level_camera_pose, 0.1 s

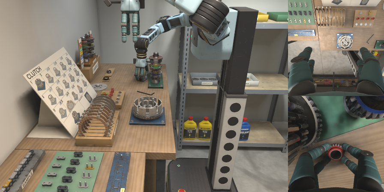R -17 547 1447, -1 100 0, -35 0 -94, 25, tips 20 -20 129, 19 21 130, -19 20 130, -19 -21 130. L -47 175 906, 0 100 0, 5 0 100, 112, tips 19 66 131, 19 -66 131, -19 -66 131, -19 66 131. Base. Camera 561, 0 42 91, 100 0 0
R496637612499600500465500406025t500500500i500500500m500500500r500500500 L488544476500600500505500600112t500500500i500500500m500500500r500500500 B500500500

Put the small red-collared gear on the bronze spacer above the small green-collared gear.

R496633612500600500465500406010t498536478i500448454m500451456r500551455
